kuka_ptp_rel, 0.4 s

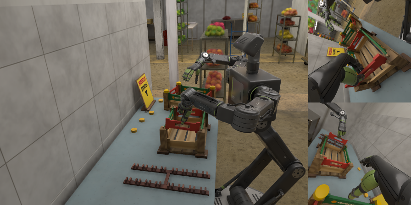R joints 90 124 -74 127 142 -57 -48, 280 -365 276, 30 28 -91, 67 62 41, 96, tips 15 -12 123, 21 106 124, 4 106 125, -13 107 122, -28 104 102. L joints 101 51 -93 111 119 -56 -63, 427 94 203, 32 -11 -94, 35 94 1, 4, tips 15 -36 124, 24 -55 125, 7 -54 125, -10 -42 56, -22 -42 51. Torso joints 429. Base. Camera 618 1231 804, -3 -92 -39, -100 7 -7

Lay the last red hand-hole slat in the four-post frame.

L: PTP_REL {A1 -0.69, A2 -1.84, A3 -0.11, A4 -2.85, A5 1.55, A6 -2.21, A7 -0.73}
L: GRIP(0.0)
